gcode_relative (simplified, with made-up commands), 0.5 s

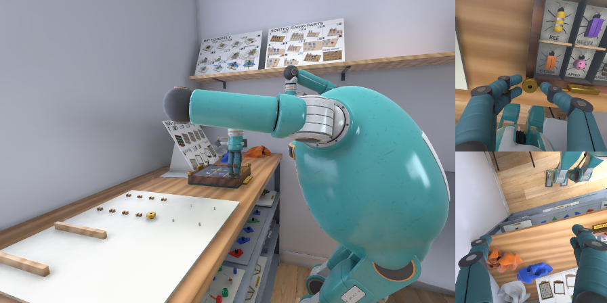R 291 -359 245, 0 0 -100, 0 100 0, 126, tips 0 -75 146, 12 74 147, -12 74 147. L 373 77 62, 0 0 -100, 26 -96 0, 29, tips 0 23 145, 12 -22 147, -12 -22 147. Base. Camera -43 822 299, 51 -84 -17, -86 -52 -3

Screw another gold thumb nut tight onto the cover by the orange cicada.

T2 G91 G1 X0.4 Y1.5 Z-0.2 A0.0 B0.1 C57.2 S28.6
